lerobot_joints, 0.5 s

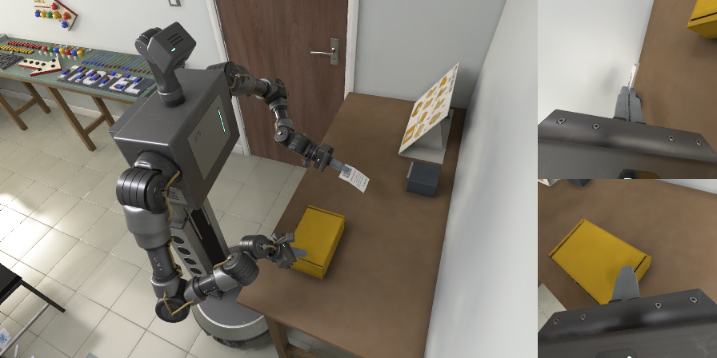R joints 0 22 -22 127 -50 -58 52, 423 -112 916, 57 44 -70, 61 -80 0, 0. L joints 14 53 -69 120 41 -28 -53, 504 256 968, 93 -26 -27, -26 5 -96, 0. Torso joints 853. Base. Camera 622 -677 1944, -30 62 -73, 94 30 -13
{"right_j1.pos": 0.3, "right_j2.pos": 22.4, "right_j3.pos": -22.2, "right_j4.pos": 126.6, "right_j5.pos": -50.2, "right_j6.pos": -58.0, "right_j7.pos": 52.0, "right_grip.pos": 0, "left_j1.pos": 14.2, "left_j2.pos": 52.9, "left_j3.pos": -68.6, "left_j4.pos": 119.8, "left_j5.pos": 40.9, "left_j6.pos": -28.4, "left_j7.pos": -53.5, "left_grip.pos": 0, "t1.pos": 852.9, "forward.pos": 0.0, "left.pos": 0.0, "turn_left.pos": 0.0}

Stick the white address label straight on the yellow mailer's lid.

{"right_j1.pos": 0.2, "right_j2.pos": 22.3, "right_j3.pos": -22.1, "right_j4.pos": 126.5, "right_j5.pos": -50.0, "right_j6.pos": -58.0, "right_j7.pos": 51.7, "right_grip.pos": 0, "left_j1.pos": 5.0, "left_j2.pos": 35.5, "left_j3.pos": -71.9, "left_j4.pos": 124.8, "left_j5.pos": 56.4, "left_j6.pos": -29.3, "left_j7.pos": -81.5, "left_grip.pos": 0, "t1.pos": 853.3, "forward.pos": 0.0, "left.pos": 0.0, "turn_left.pos": 0.0}
